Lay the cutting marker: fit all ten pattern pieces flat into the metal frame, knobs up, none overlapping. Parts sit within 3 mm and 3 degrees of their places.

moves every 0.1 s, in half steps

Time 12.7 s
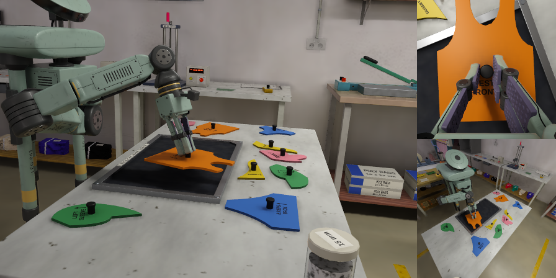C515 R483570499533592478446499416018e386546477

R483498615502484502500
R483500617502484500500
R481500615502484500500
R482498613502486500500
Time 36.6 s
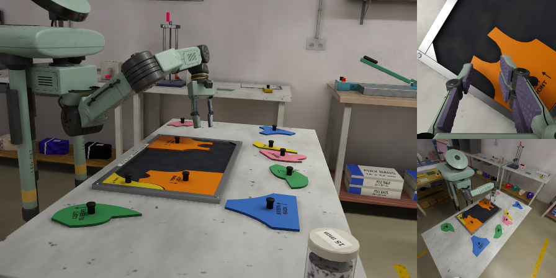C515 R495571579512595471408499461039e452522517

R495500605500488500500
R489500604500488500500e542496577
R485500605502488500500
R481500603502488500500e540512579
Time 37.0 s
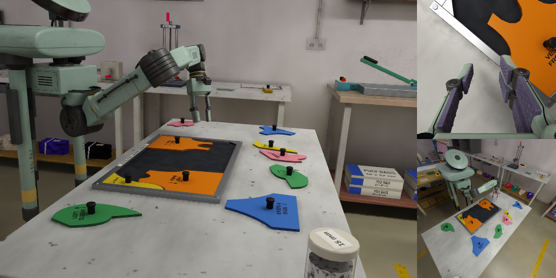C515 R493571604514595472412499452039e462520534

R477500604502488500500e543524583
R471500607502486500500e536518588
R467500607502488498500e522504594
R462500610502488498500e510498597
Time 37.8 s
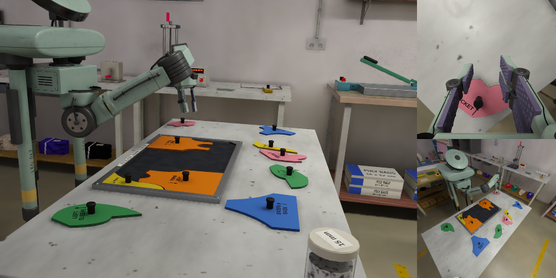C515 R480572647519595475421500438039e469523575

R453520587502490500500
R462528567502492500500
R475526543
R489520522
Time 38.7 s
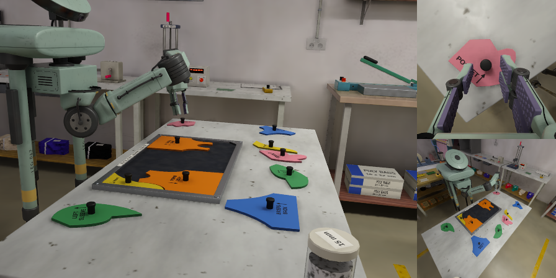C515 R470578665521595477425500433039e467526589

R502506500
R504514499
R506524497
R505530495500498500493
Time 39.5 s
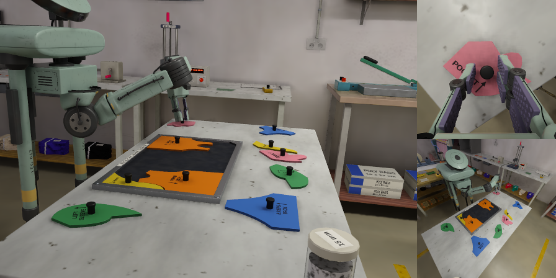C515 R471585664521595477426500433032e469529588

hold
R498498500500500500483
hold
R500500500
hold
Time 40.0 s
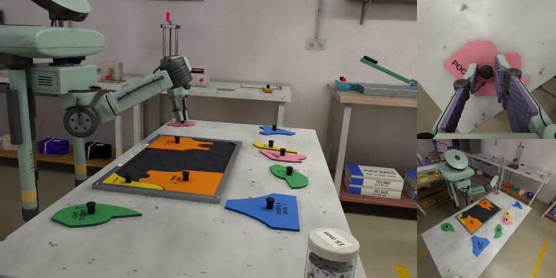C515 R471585664521595477426500433024e469529588

hold
hold
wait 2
R500494500
R502484498
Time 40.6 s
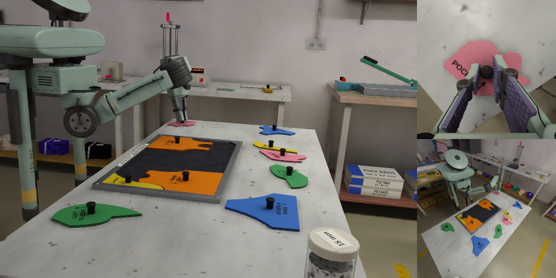C515 R471585664521595477426500433018e469529588

R512464486500498500500
R526450470500494500500
R547442444500488500500e506482439
R564444419500484500500
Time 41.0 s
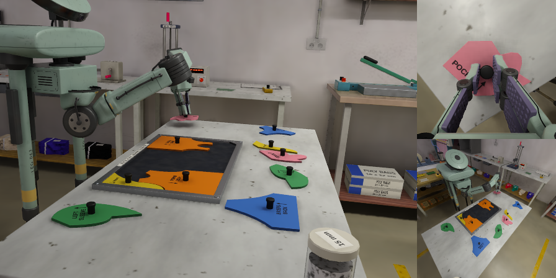C515 R477575658522595478429500429018e469525581

R576460402500480500500
R577476393498478500500
R573490392498476500500
R563498395500476500500
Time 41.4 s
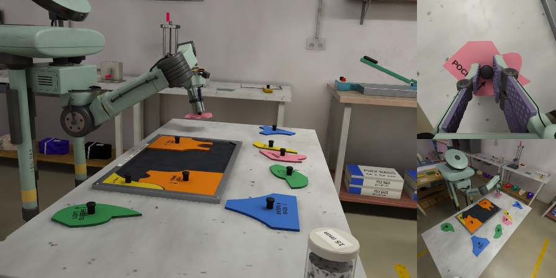C515 R492569636525595482441500419018e470524558

R559500392500476500500e494522390
R551500395498478500500e487524397
R543500398498478500500e481524402
R537500398500478500500
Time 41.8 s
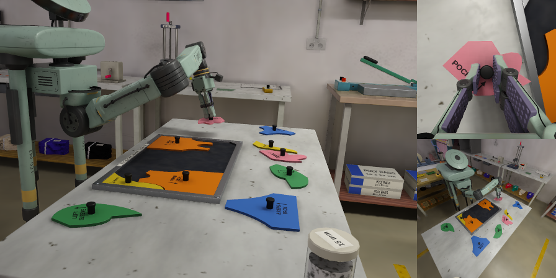C515 R503570614528595487456500410018e467529535

R529500397500478500500
R523500400498478500500
R516498403498476500500
R510500404500476500500
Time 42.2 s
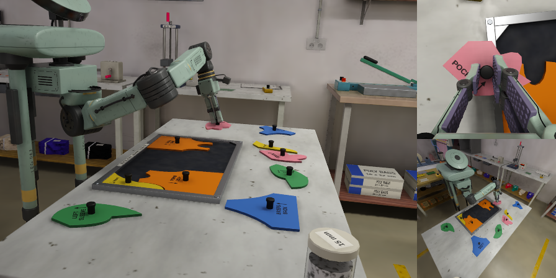C515 R508569592529595492472500404018e460534516

R503500401500478500500e451538418
R497500402498478500500e446534424
R490500405498476500500e428510427
R482500410500476500500e420506430
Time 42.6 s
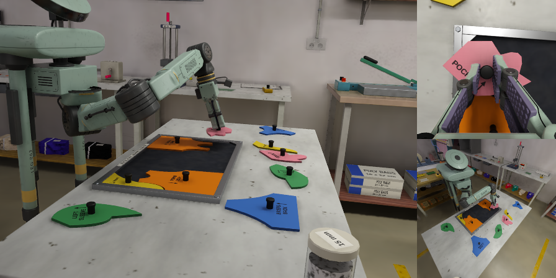C515 R508570572531595497489500401018e447540499

R474498407500478500500e423522433
R468500405498478502500e415522436
R462500408498478500500e406512444
R454500411500478500500e407522449
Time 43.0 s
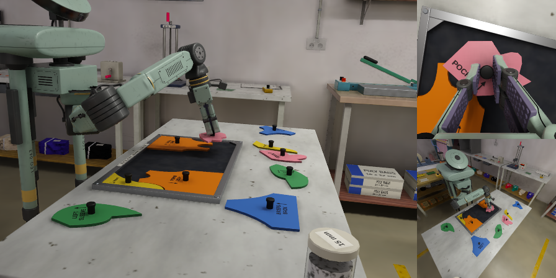C515 R501570552531595502505500400018e429544486

R449500414500476502500e410532455
R442500411500476502500e394522461
R434498412498476500500e389524466
R429498414498478500500e388520476
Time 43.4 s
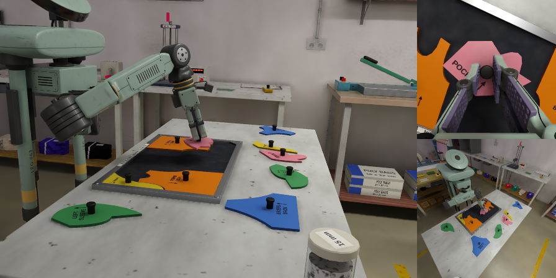C515 R489569534531595507523500403018e407550477

R423500415500478502500e385520485
R415502416500476502500e374516494
R407504419500476502500e371520502
R401510418498478502500e367514515
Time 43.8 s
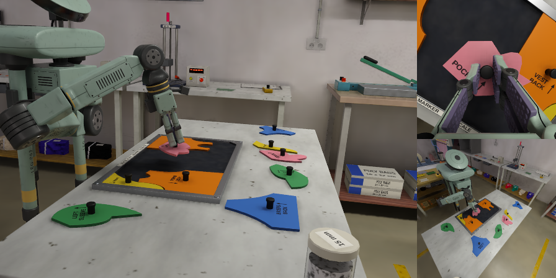C515 R473570518529595512537500407018e380554476

R399520422498478502500e372518524
R400534428500478502500e375528532
R418540444500482502500e399530531
R438540460500488502500e419512533
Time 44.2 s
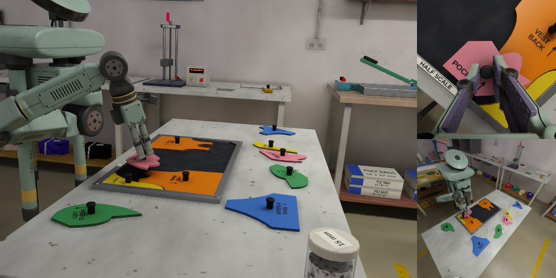C515 R450576501527595517552500414018e355560482

R465530478498494502500e450502522
R485518490e479500511
Re498502500
R500502500500500500500
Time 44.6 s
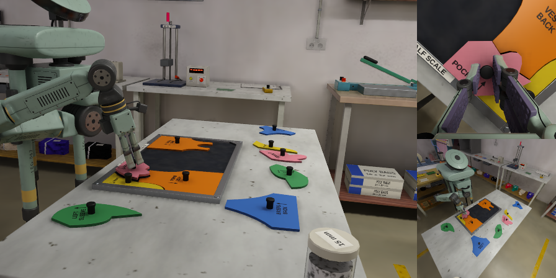C515 R446580498526595517554500416018e348561485

hold
hold
hold
R502502502
R502504502
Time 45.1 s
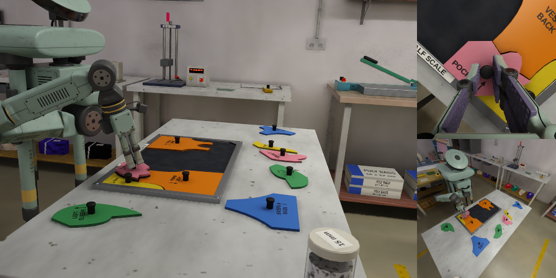C515 R446581498526595517554500416018e349561485

R500508500
R498508500
R498510500
R498508500
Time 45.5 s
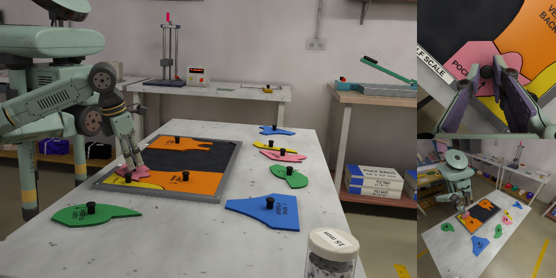C515 R446583499526595517554500416018e348562485

R498504498
hold
hold
R500500500
hold
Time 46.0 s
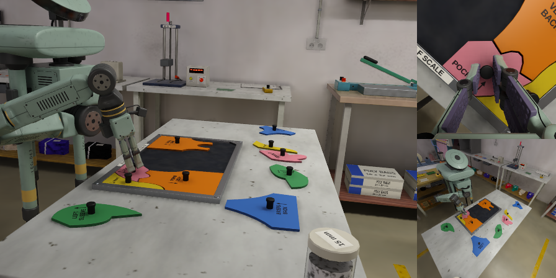C515 R446583498526595517554500416018e348563485

R500500500500500500510
hold
hold
hold
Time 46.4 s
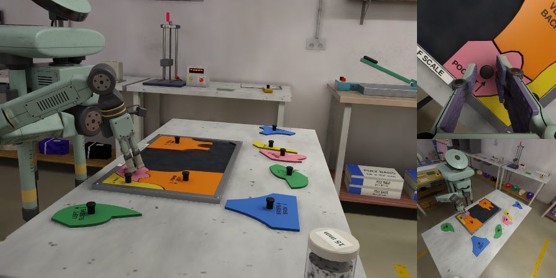C515 R446583498526595517554500416028e348563485

R500500500500500500511
R500494500
R500484500
R504466499500502500500
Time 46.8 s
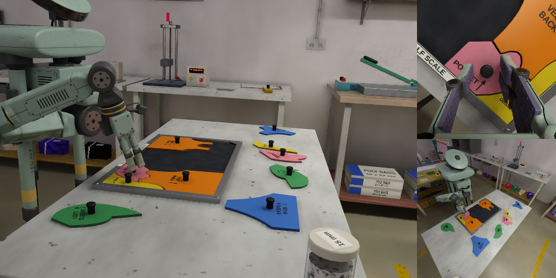C515 R446581498526595517554500416039e348562485

R511454495500506500500
R530454486500520500500
R553462473500534498500
R578476462500548498500
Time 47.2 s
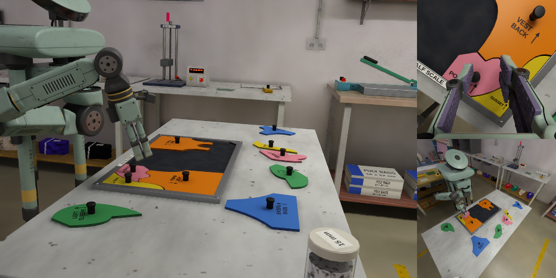C515 R453572494529595512539500408039e353553484

R593490454502558498500e553440491
R602498449500564498500
R602500449499564496500
R606500448498566496500
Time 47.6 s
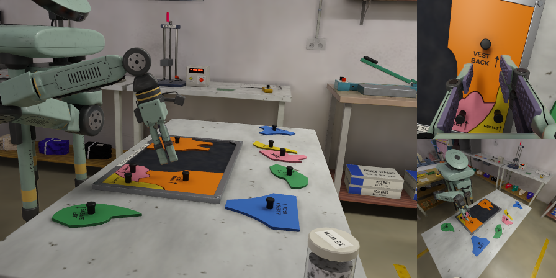C515 R472571485532595501500501400039e367541482

R604502448498568496500e592466492
R604500448498568496500e604482491
R606500448498566496500e614498491
R606500446498566496500e623500498
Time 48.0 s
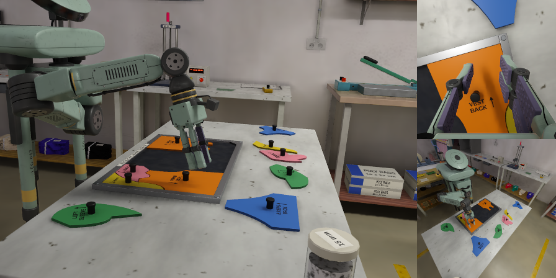C515 R496571473529594484449501414039e388536480

R606504448498568498500e626494510
R606504448496568499500
R604502448496566499500
R604508448496564497500
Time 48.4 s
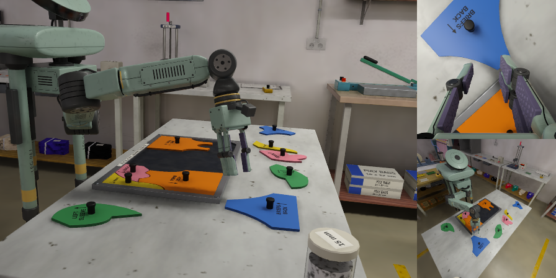C515 R518571462518594472415500448039e416534484

R595518454496560499500
R578526462496550499500
R555528473496536499500
R530524482496520499500
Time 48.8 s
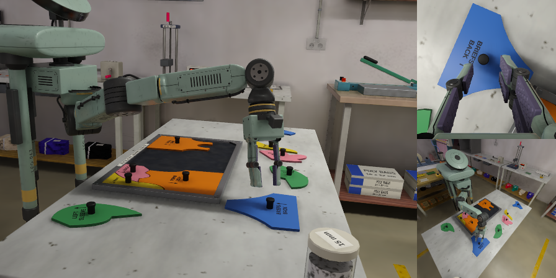C515 R533576455508594466403500477039e441537495

R513516492
R504510498
hold
hold
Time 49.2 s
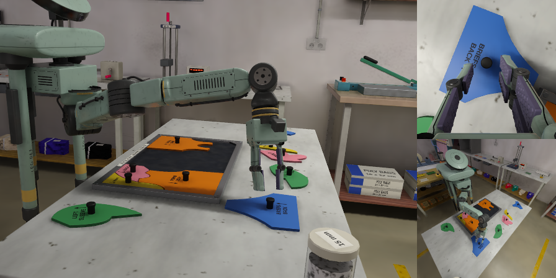C515 R534578454508593465402500478039e443538496

hold
R501508496
R503516494
R503524490500502500500
R502528488500502500493
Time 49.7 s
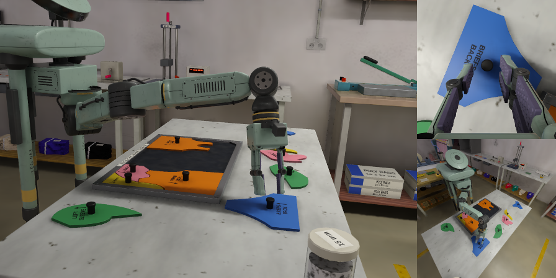C515 R534581453508593465402500479039e443540496

R503526490
R503520494
R502512498
hold
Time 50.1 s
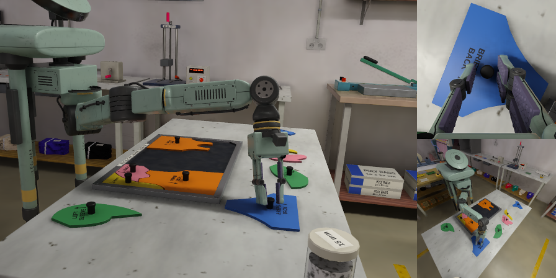C515 R535585451507593465402500479032e444542495

hold
R500498500500500500483
hold
hold
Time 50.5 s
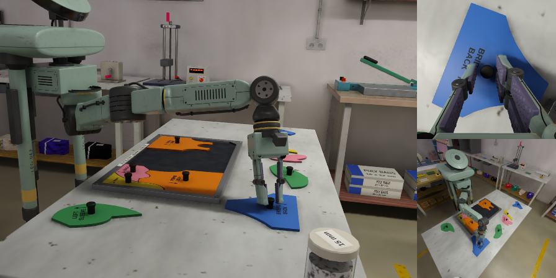C515 R535585451507593465402500479025e444542495

hold
hold
hold
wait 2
R500494500
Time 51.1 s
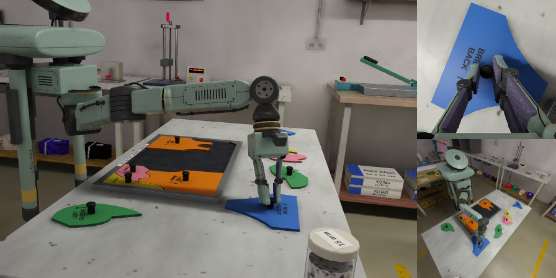C515 R535585451507593465402500479018e444542496

R498484502500498500500
R493464507500492500500
R484450516500482500500
R470444530500466500500
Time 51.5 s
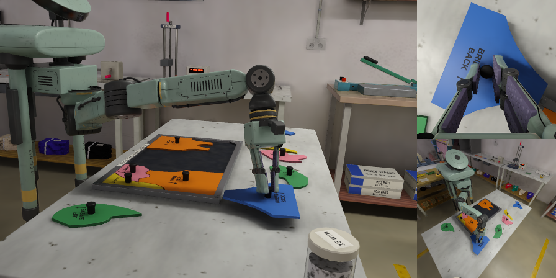C515 R533577454511593465405500470018e441539495

R457446544500452500500
R446458553502440500500
R441474558502434500500
R441490560502432502500
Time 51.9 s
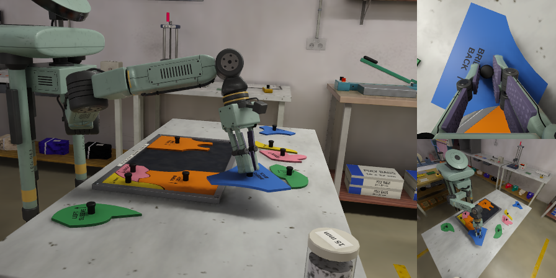C515 R521570465525593473427500432018e421533486

R441496562502432502500
R441500562502432502500e422524472
R439500562502430502500e428536473
R439500562502430502500e435536478
